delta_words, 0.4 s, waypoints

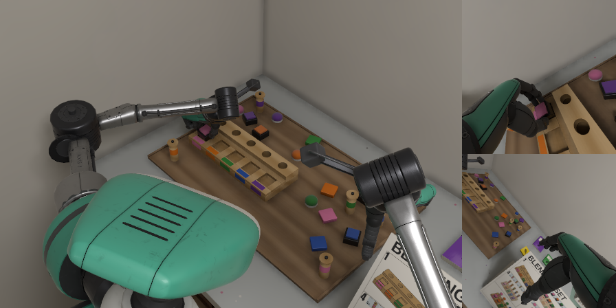R 209 649 543, 1 100 -1, 52 0 85, 96, tips 15 -12 123, 21 106 124, 4 106 125, -13 107 122, -28 104 102. L -85 950 1119, 0 98 18, 68 13 -72, 30, tips 15 -25 124, 24 -70 125, 6 -71 125, -10 -43 56, -22 -41 51. Base. Camera 1009, -1 68 73, 100 2 0

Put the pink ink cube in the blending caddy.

R right 0 L down 9 away 2 tipnear 8 close 15t500489498i499506499m500506498r500500500l501500501
